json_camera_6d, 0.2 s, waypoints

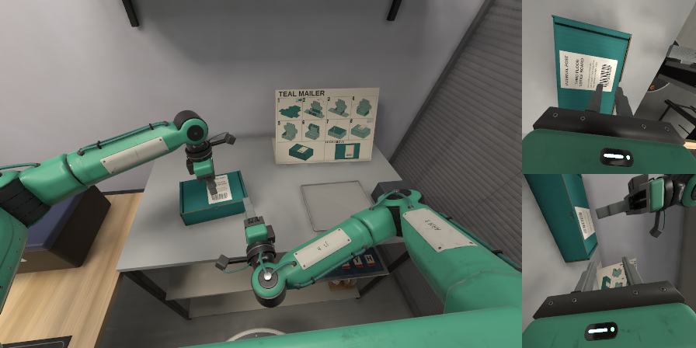R -37 98 586, -26 -65 71, -2 -73 -68, 50. L -151 43 652, 12 76 63, 26 59 -76, 24. Base. Head -6 46. Camera 624, 0 -69 -72
{"right": {"position": [-0.037, 0.098, 0.586], "rotation": [-0.965, 0.192, -0.180, -0.019, -0.733, -0.680], "gripper": 0.050}, "left": {"position": [-0.151, 0.043, 0.652], "rotation": [0.959, -0.253, 0.128, 0.259, 0.592, -0.763], "gripper": 0.024}, "base": [0.000, 0.000, 0.000], "head": [-0.100, 0.799]}

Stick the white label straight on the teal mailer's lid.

{"right": {"position": [-0.037, 0.098, 0.586], "rotation": [-0.965, 0.192, -0.179, -0.020, -0.733, -0.680], "gripper": 0.050}, "left": {"position": [-0.187, 0.030, 0.636], "rotation": [0.958, -0.259, 0.124, 0.258, 0.590, -0.765], "gripper": 0.033}, "base": [0.000, 0.000, 0.000], "head": [-0.098, 0.799]}
